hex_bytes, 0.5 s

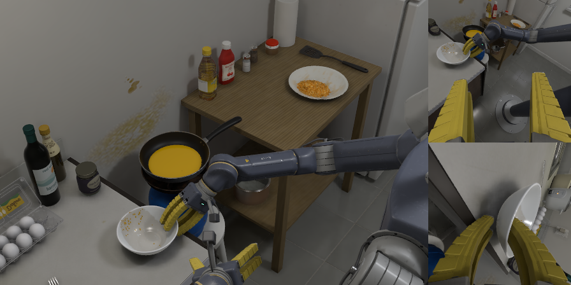R -152 1268 1091, -68 64 -35, -59 -76 -26, 25. L 12 1012 777, 14 54 83, 95 -30 3, 110. Camera 1298, -1 65 76, 100 1 0

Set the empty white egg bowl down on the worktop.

80C86667F93B7EA7F368B800800800800800800002
